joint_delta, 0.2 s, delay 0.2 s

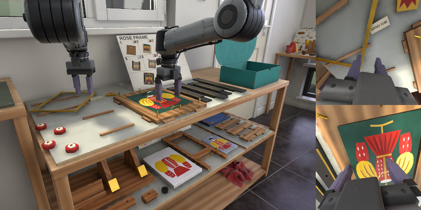R joints -4 -8 -34 81 49 -78 130, 339 -38 41, 0 0 -100, -58 82 1, 94. L joints -20 -5 12 107 1 -86 -16, 299 304 78, 0 0 -100, -4 -100 0, 38. Torso joints 626. Base. Camera -508 46 326, 93 -4 -36, -5 -100 -1

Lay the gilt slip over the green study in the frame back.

R498497498496501506502500 L500485550460468543448500 B500500500
